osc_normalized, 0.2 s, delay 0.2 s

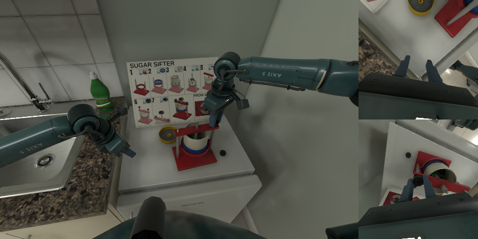R 491 -202 1042, 0 0 -100, -57 82 0, 26. L 462 121 974, 20 -28 -94, -81 -59 0, 42. Base. Head -8 43. Camera 111 -12 1428, 72 -11 -68, -15 -99 0

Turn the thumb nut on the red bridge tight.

[0.000, 0.000, 0.000, -0.001, 0.000, -0.624, 0.61, 0.000, 0.000, 0.000, 0.000, 0.000, 0.000, 0.23, 0.000, 0.000, 0.000, 0.000, 0.000]
